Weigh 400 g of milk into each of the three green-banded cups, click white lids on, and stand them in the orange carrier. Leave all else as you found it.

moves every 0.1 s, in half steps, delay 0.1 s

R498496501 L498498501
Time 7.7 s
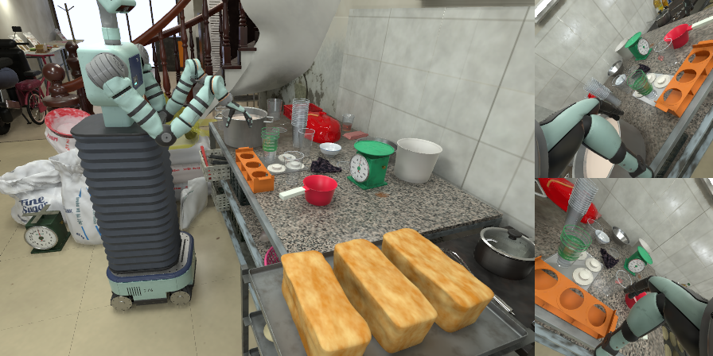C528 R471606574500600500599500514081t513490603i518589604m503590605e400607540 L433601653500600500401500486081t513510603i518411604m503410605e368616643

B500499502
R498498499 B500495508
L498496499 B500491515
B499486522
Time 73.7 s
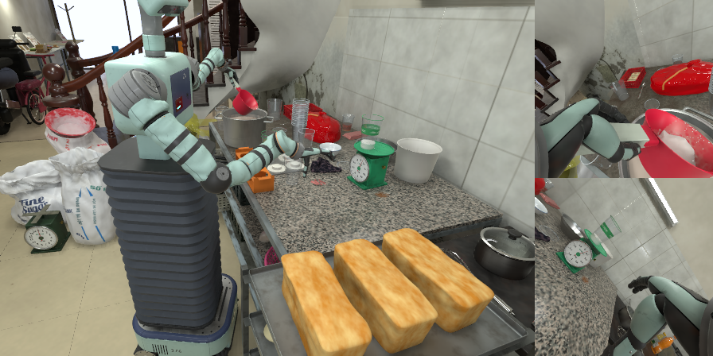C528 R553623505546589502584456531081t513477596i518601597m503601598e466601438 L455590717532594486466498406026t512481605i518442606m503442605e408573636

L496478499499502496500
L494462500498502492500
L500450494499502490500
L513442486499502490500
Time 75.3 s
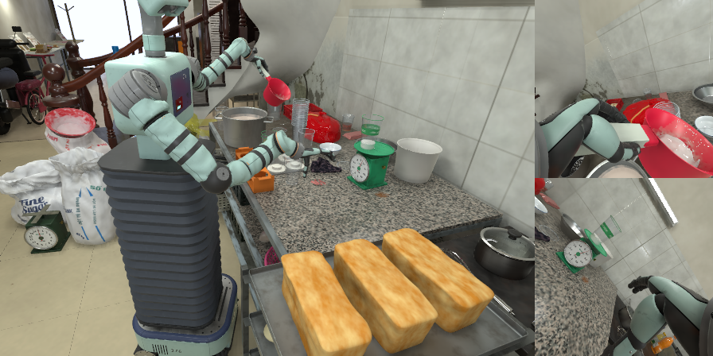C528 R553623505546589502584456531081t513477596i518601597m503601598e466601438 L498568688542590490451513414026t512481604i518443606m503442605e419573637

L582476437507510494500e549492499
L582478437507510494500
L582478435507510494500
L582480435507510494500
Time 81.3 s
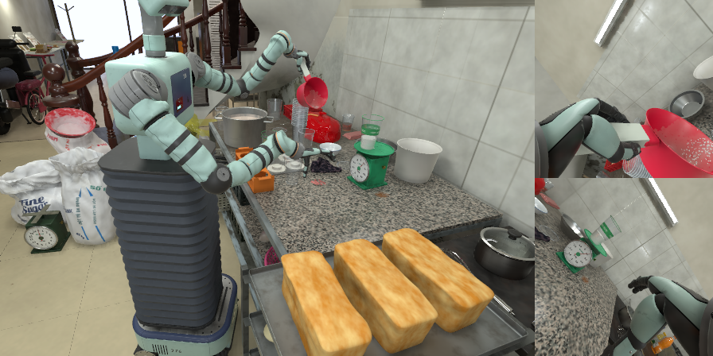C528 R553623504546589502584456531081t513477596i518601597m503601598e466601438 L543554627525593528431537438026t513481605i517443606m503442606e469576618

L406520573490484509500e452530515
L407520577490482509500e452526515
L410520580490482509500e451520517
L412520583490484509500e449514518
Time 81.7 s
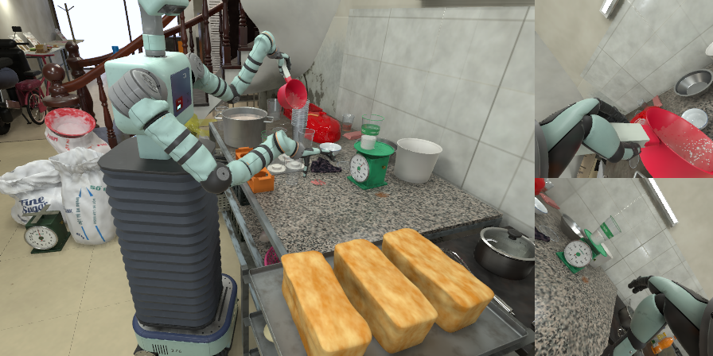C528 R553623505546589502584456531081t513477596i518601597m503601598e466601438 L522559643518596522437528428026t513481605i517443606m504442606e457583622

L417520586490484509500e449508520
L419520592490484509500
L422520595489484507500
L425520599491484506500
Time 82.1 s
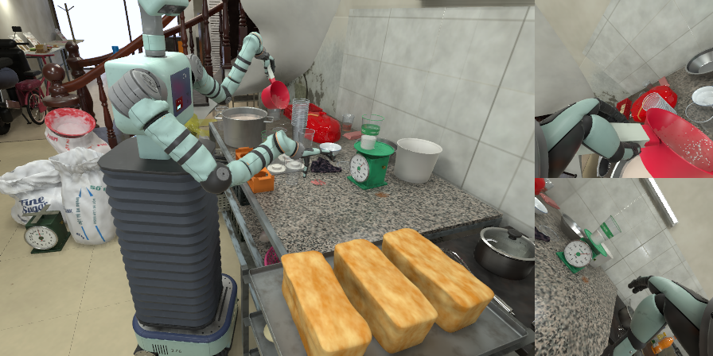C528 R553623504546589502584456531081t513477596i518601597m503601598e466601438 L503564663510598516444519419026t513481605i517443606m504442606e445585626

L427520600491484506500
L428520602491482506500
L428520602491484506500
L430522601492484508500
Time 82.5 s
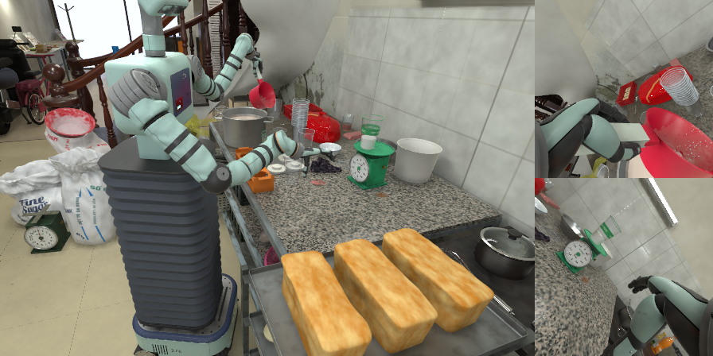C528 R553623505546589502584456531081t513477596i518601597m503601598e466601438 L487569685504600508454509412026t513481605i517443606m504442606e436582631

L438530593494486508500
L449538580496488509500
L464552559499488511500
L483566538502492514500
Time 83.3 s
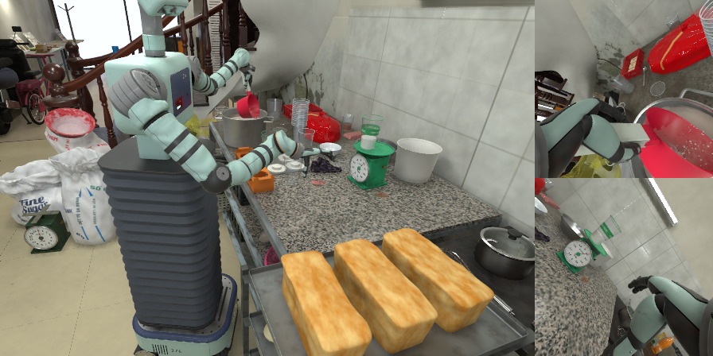C528 R553623504546589502584456531081t513477596i518601597m503601598e466601438 L473594711486599503466498406026t513481605i517443606m504442606e429578634

L497552497502500499500
L495522497
L491500498499500496500
L486482502498500492500
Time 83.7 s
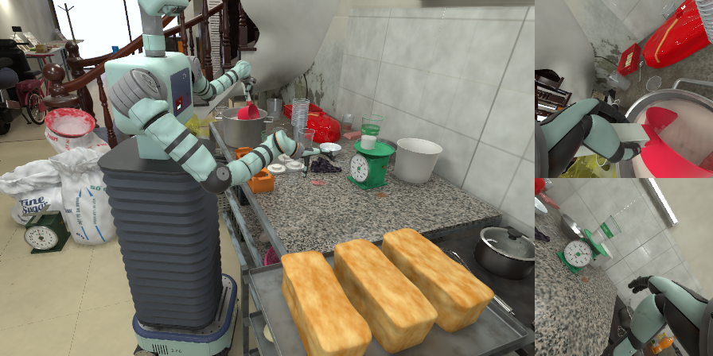C528 R553623505546589502584456531081t513477596i518601597m503601598e466601438 L473606711485599504467499406026t513481605i517443606m504442606e427583632

L486466502498500492500
L490458501
L492460500499500496500
L488468501497500495500
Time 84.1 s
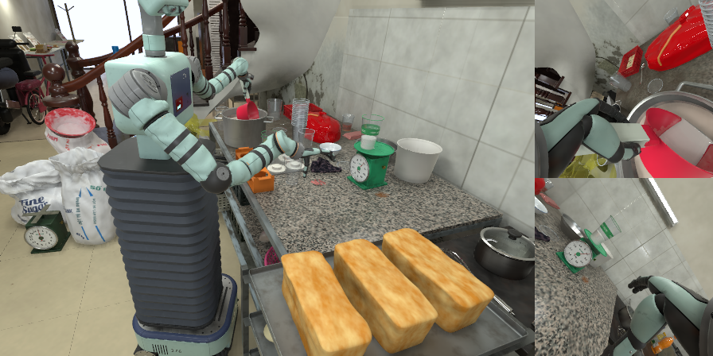C528 R553623505546589502584456531081t513477596i518601597m503601598e466601438 L471601712490599502466499406026t513481605i517443606m504442606e426582633

L472476505494500485500
L457482511491500475500
L448480516490500470500
L446476516489500466500
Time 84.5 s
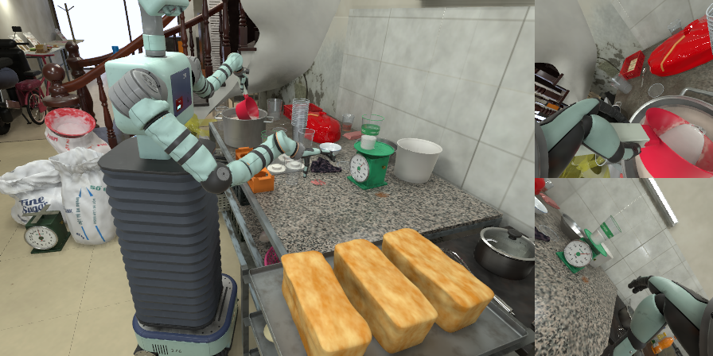C528 R553623504546589502584456531081t513477596i518601597m503601598e466601438 L467597713501600498466498406026t513481605i517443606m504442606e423580634

L454472512488500470500
L463470510491500475500t503482495m500506497
L473474507493500481500
L480480503494500485500
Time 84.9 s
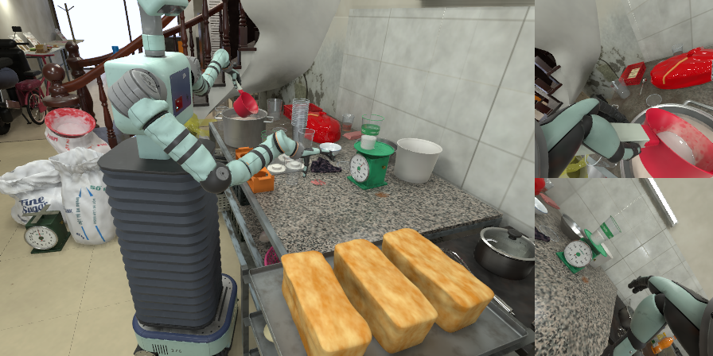C528 R553623505546589502584456531081t513477596i518601597m503601598e466601438 L457592717524597490465498406026t513481605i517443606m504442605e419578635

L486486502497498490500
L490492501498498494500
hold
hold
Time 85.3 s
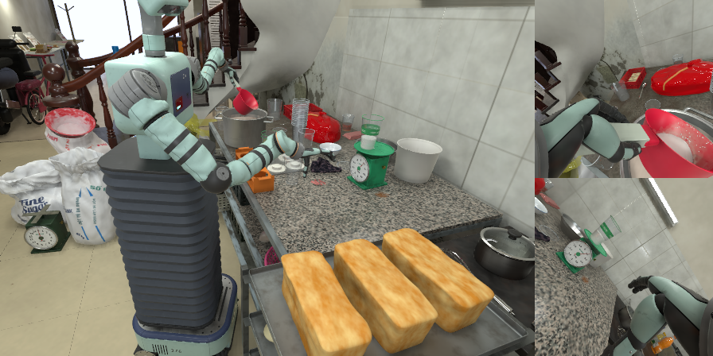C528 R553623504546589502584456531081t513477596i518601597m503601598e466601438 L455589718532594487466498406027t513482605i517443606m503442605e418576636

L497496497
hold
L497494497
L495480497499500496500
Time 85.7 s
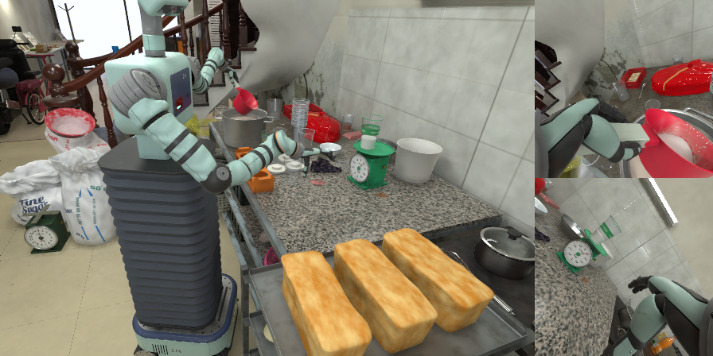C528 R553623505546589502584456531081t513477596i518601597m503601598e466601438 L455589718532594487466498406027t513482605i517443606m503442605e418576636

L495464497498500492500
L500452492497502490500
L510444485497504490500
L535448470500504492500
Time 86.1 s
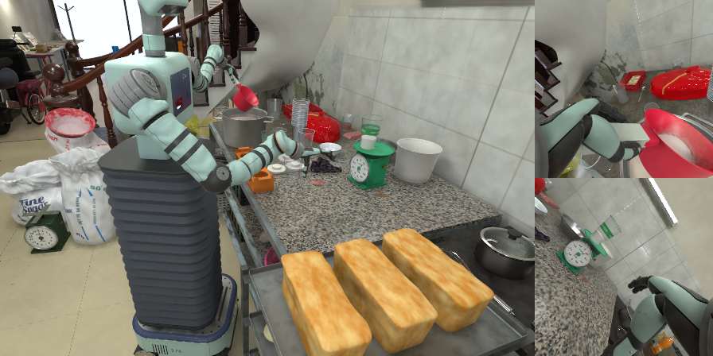C528 R553623505546589502584456531081t513477596i518601597m503601598e466601438 L455583717536592485465499406027t513482605i517443606m503442605e418573637

L559458455504506493500
L572468446507510494500t501481495
L582474441505510495500
L585476438505510495500
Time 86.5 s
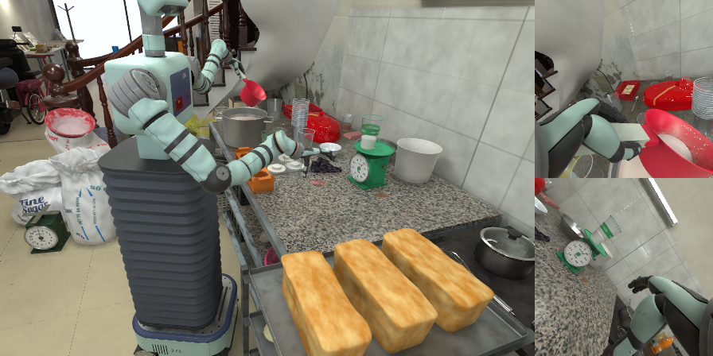C528 R553623504546589502584456531081t513477596i518601597m503601598e466601438 L467575709539591486461503408027t513482605i517443606m503442605e422576636

L585478438507510494500
L583478439507510496500
L583476439507510494500
L585478438507510494500
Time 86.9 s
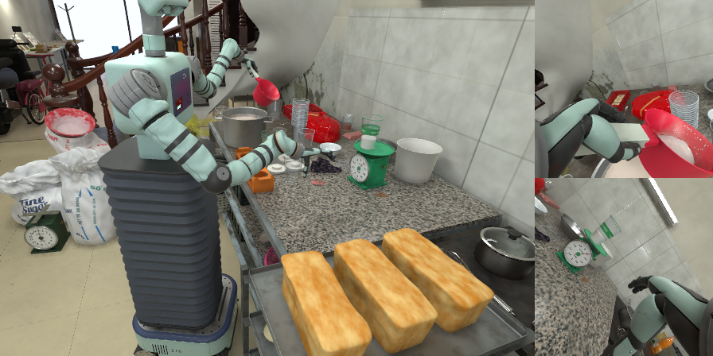C528 R553623505546589502584456531081t513477596i518601597m503601598e466601438 L486571696540591489455509411026t513482604i517443606m503442605e428581633

L584478436507510494500
L584478436507510494500
L584478436505510495500
L582478437505510495500
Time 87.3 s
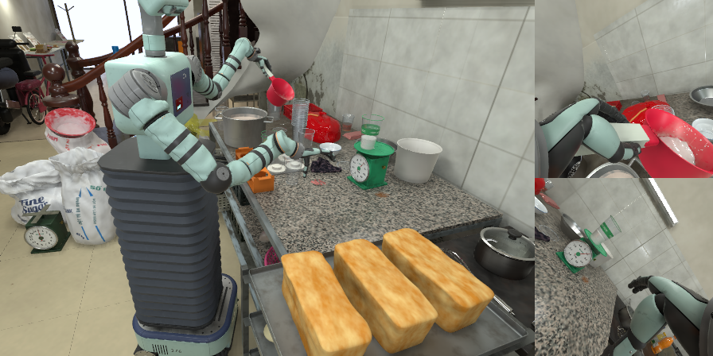C528 R553623504546589502584456531081t513477596i518601597m503601598e466601438 L506567683542590491449515415026t513482604i517443606m503442605e435582631

L582480437507510494500
L582480437509510495500
L584480434507510494500
L582480435507510494500e555492481
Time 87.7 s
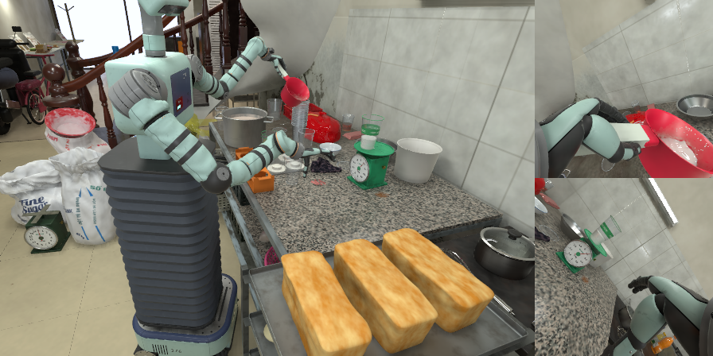C528 R553623505546589502584456531081t513477596i518601597m503601598e466601438 L525563670543590493444521420026t513482604i517443606m503442605e444580630

L582482435507510494500
L583482432507510494500
L581482433507510494500
L580482433507510494500
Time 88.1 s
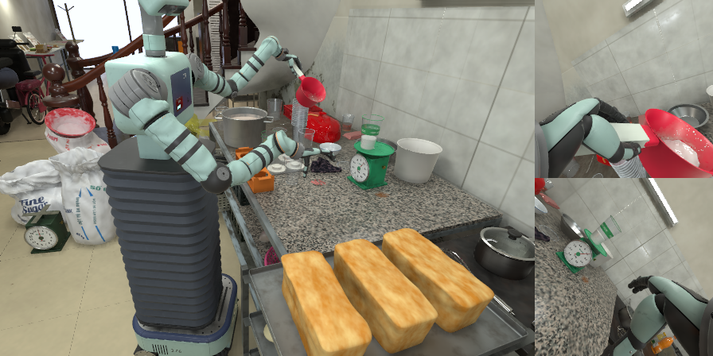C528 R553623504546589502584456531081t513477596i518601597m503601598e466601438 L544560656545589494439526425026t513482604i517443606m503442605e456577626

L581482433509510494500
L581482433509510494500
L581484431507510496500
L581484431507510496500
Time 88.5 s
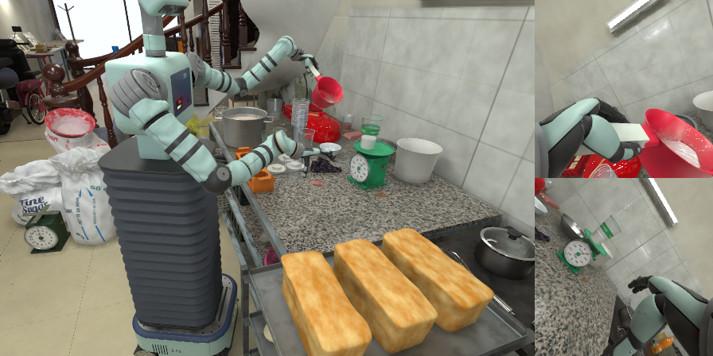C528 R553623505546589502584456531081t513477596i518601597m503601598e466601438 L562557642547588496435532432026t513482604i517443606m503442605e469573619

L579484431509510494500
L579484431509510494500
L579484431507510494500
L578482434507510494500
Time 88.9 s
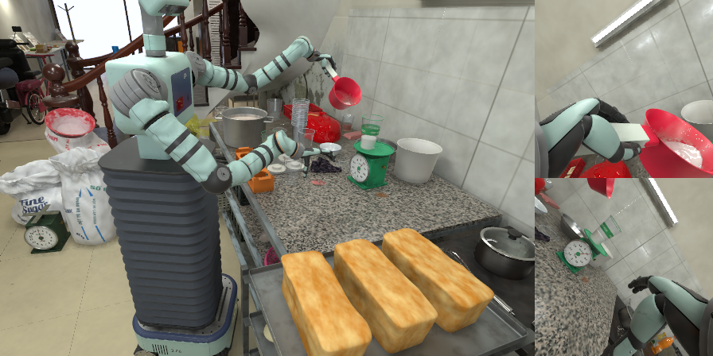C528 R553623504546589502584456531081t513477596i518601597m503601598e466601438 L581555628549587498430537439026t513482604i517443606m503442605e481567610

L574484437509508494500
L558492447507506494500
L539502461505506497500
L522496465515504500500
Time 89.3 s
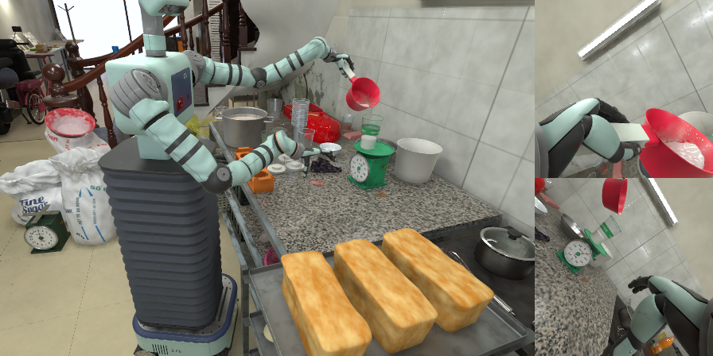C528 R553623504546589502584456531081t513477596i518601597m503601598e466601438 L598553615551586499428542445026t513482604i517443606m503442605e491558599

L509484463526500503500
L504480460528500503500
L503482458528500503500
L504480462526500503500
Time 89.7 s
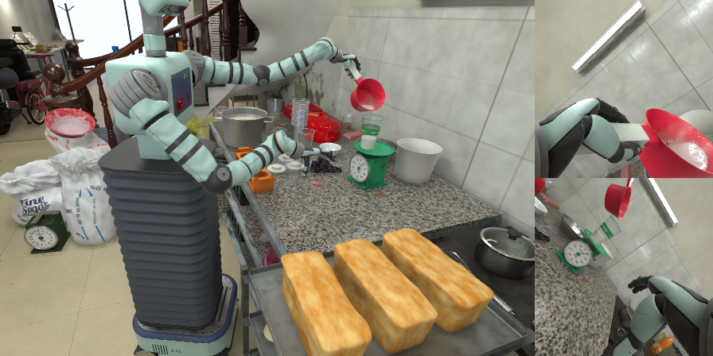C528 R553623505546589502584456531081t513477596i518601597m503601598e466601438 L602552608549586511426548453026t513482604i517443606m503442605e494555593

L505482464522500505500
L503482464522500505500
L503484464522500505500
L503484464522500505500
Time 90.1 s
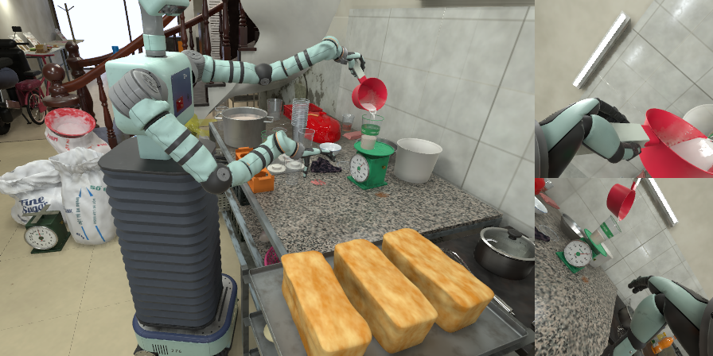C528 R553623504546589502584456531081t513477596i518601597m503601598e466601438 L603549601546585527424553462026t513482604i517443606m503442605e497552588

L503486464522500505500
L503488464522500505500
L503488464522500505500
L500492475515500502500
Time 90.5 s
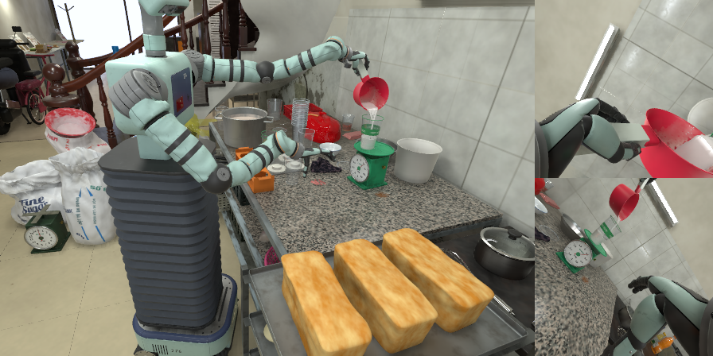C528 R553623504546589502584456531081t513477596i518601597m503601598e466601438 L605547594542581541422555471026t513482604i517443606m503442605e499549581

hold
hold
hold
hold
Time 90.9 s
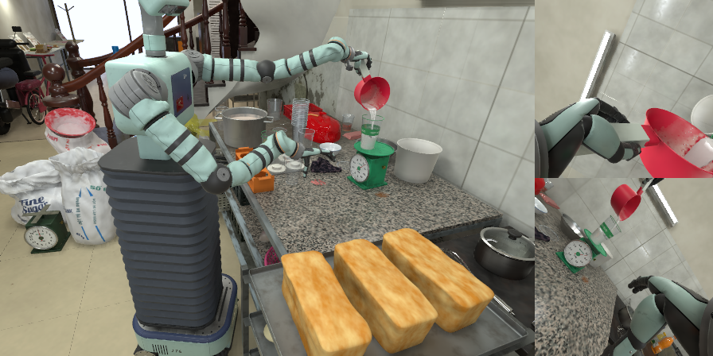C528 R553623504546589502584456531081t513477596i518601597m503601598e466601438 L606546591541578547421556475026t513482604i517443606m503442605e499548579

hold
L493498498
hold
L494496500t501482496m501505499
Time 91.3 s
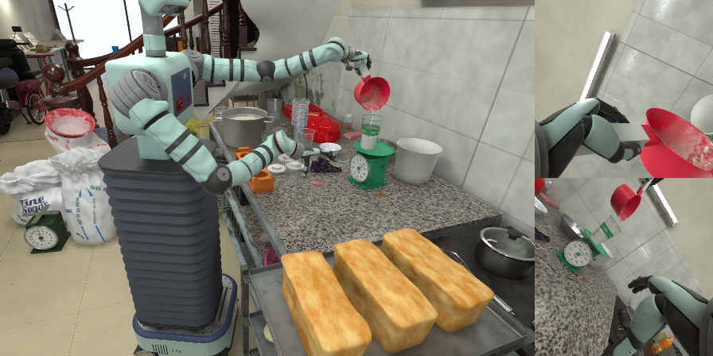C528 R553623504546589502584456531081t513477596i518601597m503601598e466601438 L605547591541578546421556475026t513482604i517443606m503442605e499548579

hold
hold
hold
hold
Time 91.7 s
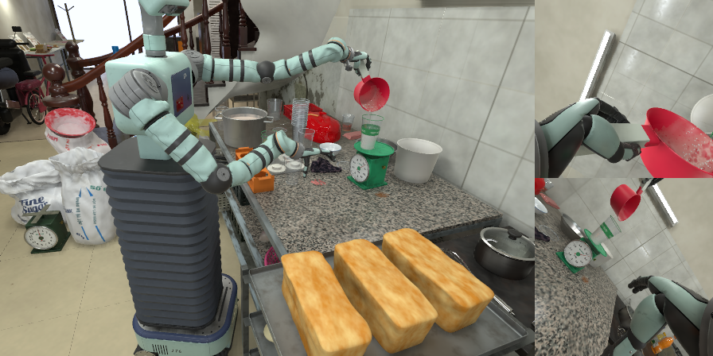C528 R553623504546589502584456531081t513477596i518601597m503601598e466601438 L605547592541578546421556475027t512482605i517443605m504442605e499549579

hold
hold
hold
hold
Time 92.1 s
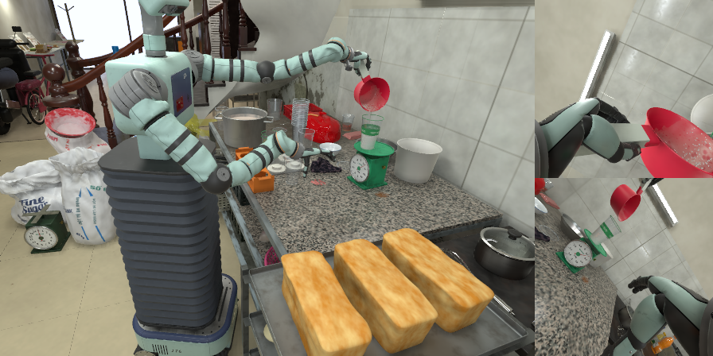C528 R553623504546589502584456531081t513477596i518601597m503601598e466601438 L605547592541578546421556475027t512482605i517443605m504442605e499549579

hold
L491500521485500498500
L486502541474500495500
L481480536480498495500
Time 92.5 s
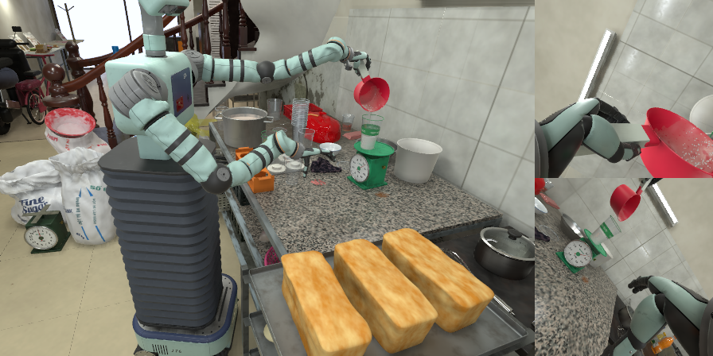C528 R553623504546589502584456531081t513477596i518601597m503601598e466601438 L605547592541579545421556474027t512482605i517443605m504442605e499549581

L471458522492496500500t502481495
L439470527495492503500
L406496537491488505500e472562557
L389512548491486506500e464572559
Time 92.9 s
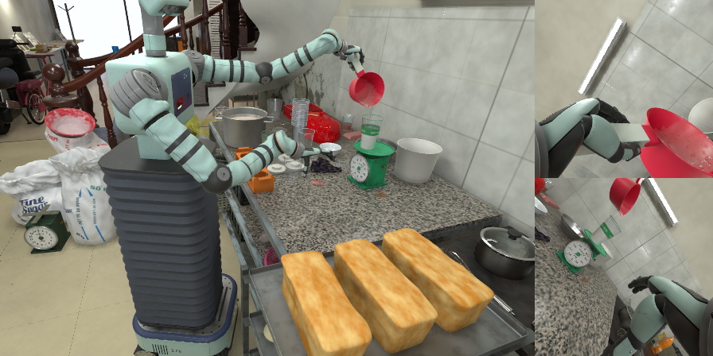C528 R553623505546589502584456531081t513477596i518601597m503601598e466601438 L598543600541584535423553464027t512482605i517443605m504442605e496553588

L386518553491484506500e460570546
L386520553489484507500
L386522553490484509500
L388522553490484509500
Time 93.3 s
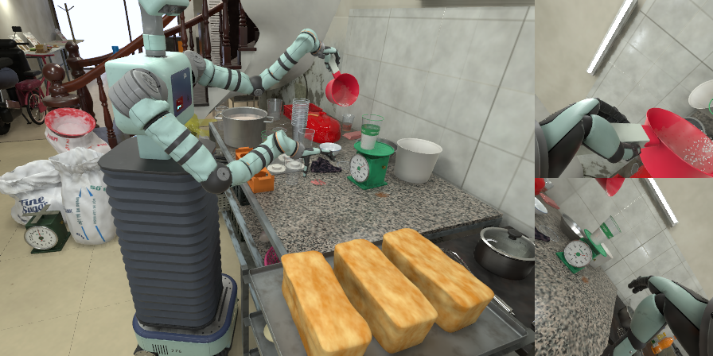C528 R553623505546589502584456531081t513477596i518601597m503601598e466600438 L573547612535588532426547452027t512482605i517443605m504442605e487569599

L388520553490482509500t503481495m500506498
L391520556490482511500e470544506
L394520559490484509500e473538507
L397520565490484509500e474534505
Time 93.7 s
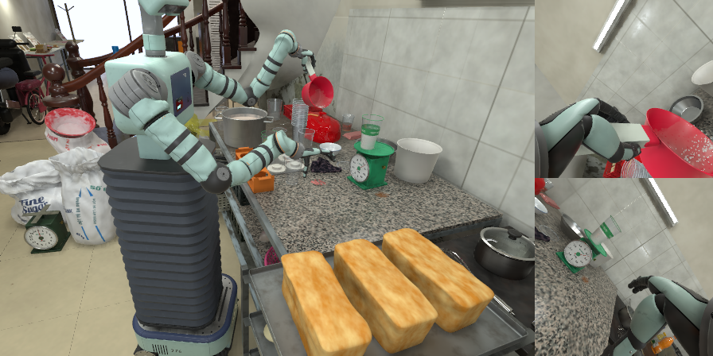C528 R553623504546589502584456531081t513477596i518601597m503601598e466601438 L548552624527592529430539441027t512482605i517443605m504442605e479581602

L401522570490482509500e476528502
L403520571490482509500e477520506
L406520575490484509500e476514512
L411520579490484509500e477510521
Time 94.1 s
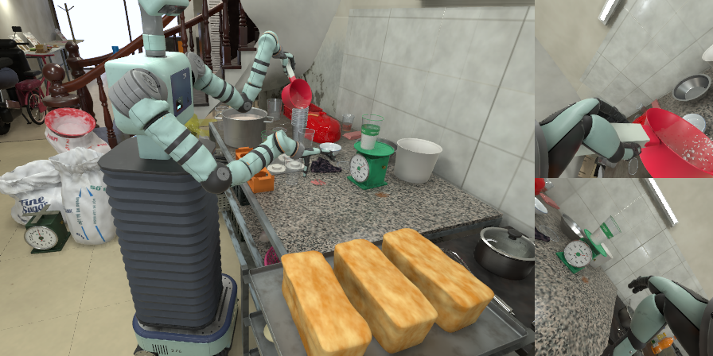C528 R553623505546589502584456531081t513477596i518601597m503601598e466601438 L526557639519595524436530430027t513482605i517443605m504442605e473588603

L414520583490484509500e472504528
L415520587490484509500e466500536
L418520590489484507500e458496544
L422520595491484506500
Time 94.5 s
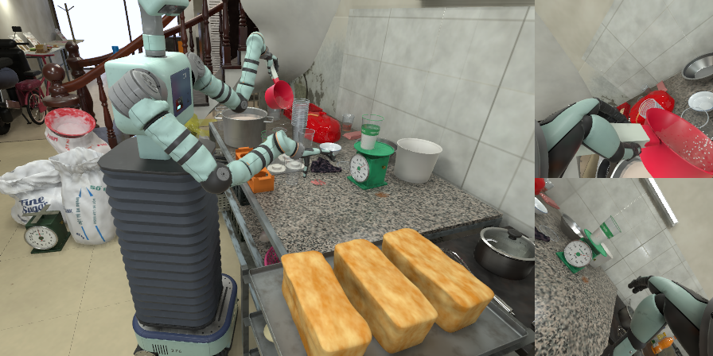C528 R553623504546589502584456531081t513477596i518601597m503601598e466600438 L507563658512598517442521421027t513482605i517443605m504442605e467590609

L425518599492484508500
L427518600491484506500
L430520601491484506500
L428520604491484506500
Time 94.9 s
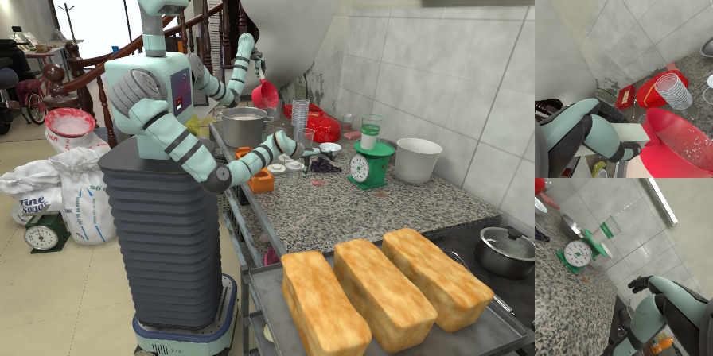C528 R553623505546589502584456531081t513477596i518601597m503601598e466601438 L491568679505599510451511413027t513482605i517443605m504442605e456587620

L430520601491484506500e433464551
L437528591494486508500
L446538578496488507500
L464552557498490509500
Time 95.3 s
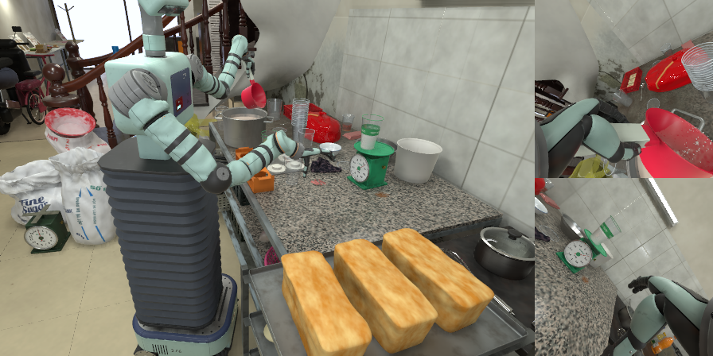C528 R553623505546589502584456531081t513477596i518601597m503601598e466601438 L476574701499600502461502408027t513482605i517443605m504442605e442579631

L483568538501492512500
L500580516504496514500
L509588502506498513500
L506590498
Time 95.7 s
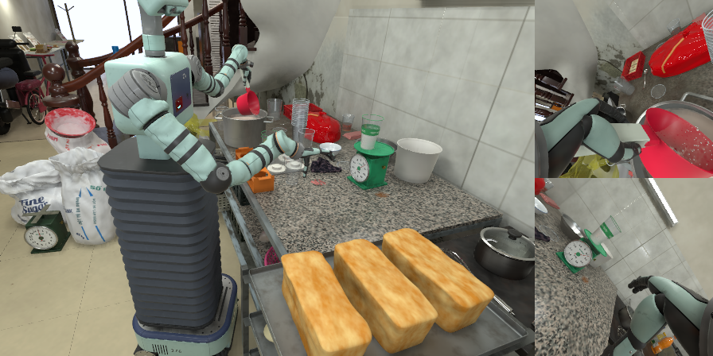C528 R553623504546589502584456531081t513477596i518601597m503601598e466601438 L472589711490600501466497406027t513482605i517443605m504442605e436579632

L499582498502500501500
L497552497
L495522497
L491500498499500496500
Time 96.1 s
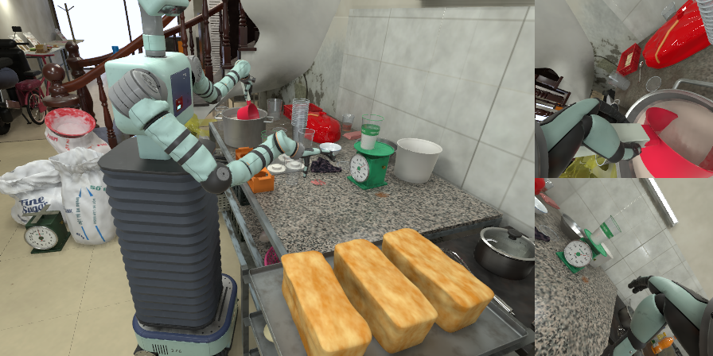C528 R553623505546589502584456531081t513477596i518601597m503601598e466601438 L473606711487599503467498406027t513482605i517443605m504442605e433586629

L488482501498500492500
L486466502498500492500
L488458501498500494500
L492460500499500496500
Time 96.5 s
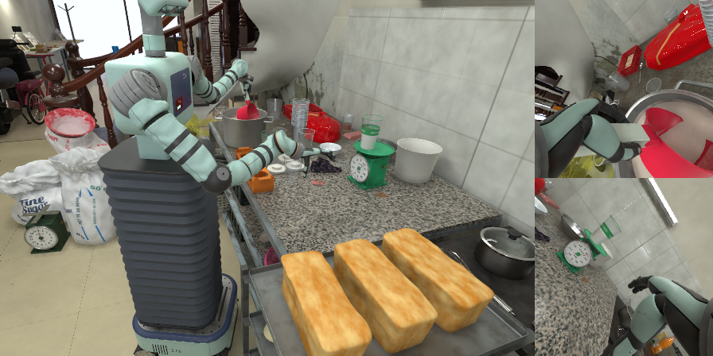C528 R553623505546589502584456531081t513477596i518601597m503601598e466601438 L471604712491600501466498406027t513482605i517443605m504442605e432586630

L490468501498500494500
L472474505494500485500
L456482512491500475500
L448484516488500470500
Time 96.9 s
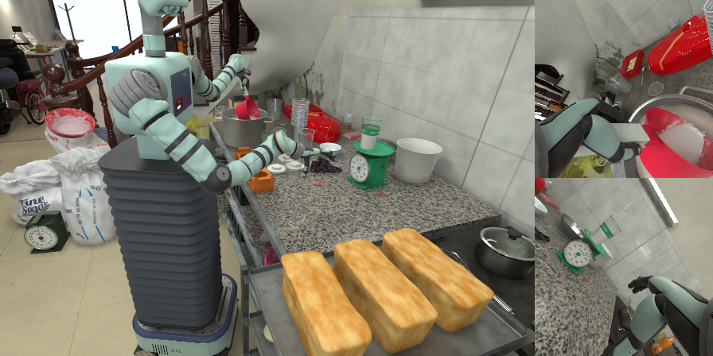C528 R553623504546589502584456531081t513477596i518601597m503601598e466601438 L468598713498600499466498406027t513482605i517443605m504442605e432583631

L448480516487500468500
L456472514490500470500
L461470510491500473500
L470474506493500481500
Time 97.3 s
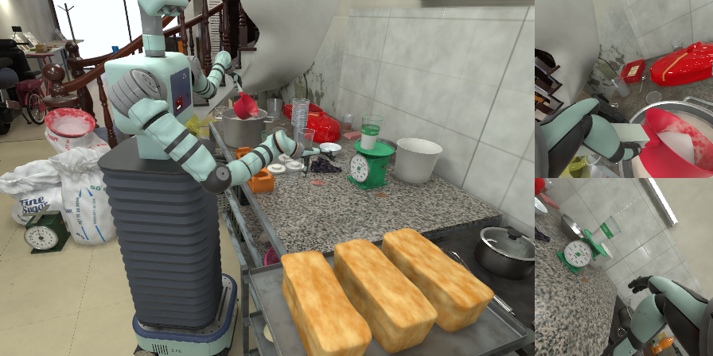C528 R553623505546589502584456531081t513477596i518601597m503601598e466601438 L459594716521597490466498406027t513482605i517443605m504442605e427580633

L480478503496498486500
L488486501497498490500
L492492500498500494500
hold
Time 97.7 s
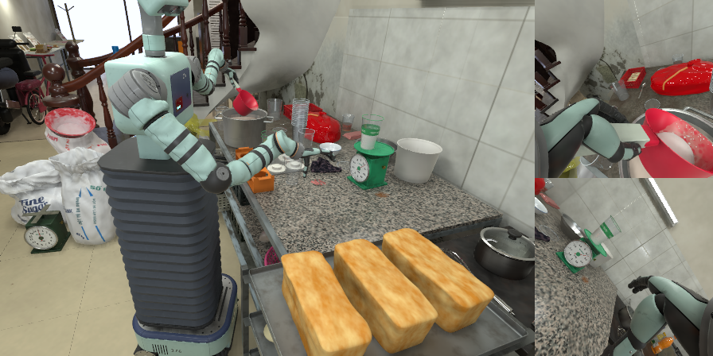C528 R553623504546589502584456531081t513477596i518601597m503601598e466601438 L455590718533594486466498406027t513482605i517443605m504442605e425577635

hold
hold
hold
hold
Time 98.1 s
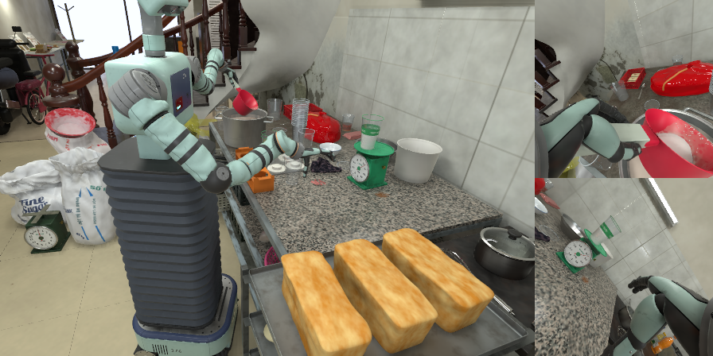C528 R553623505546589502584456531081t513477596i518601597m503601598e466601438 L454590718533593486466498406027t513482605i517443605m504442605e425577635

L498494494499500498500
hold
hold
hold
